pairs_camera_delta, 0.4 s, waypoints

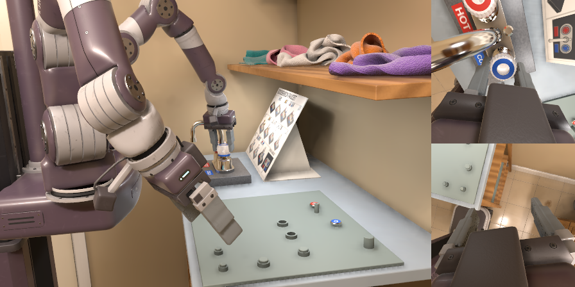R -8 111 615, 52 73 45, 53 14 -84, 94. L 26 11 1410, 13 90 42, 93 3 -36, 45. Base. Camera 423, -6 -98 -21

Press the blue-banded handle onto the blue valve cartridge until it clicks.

R: position x=+0 y=+0 z=+0 | L: position x=+0 y=+8 z=+2 grip=-11 | base forward=+0 left=+0 turn_left=+0.0
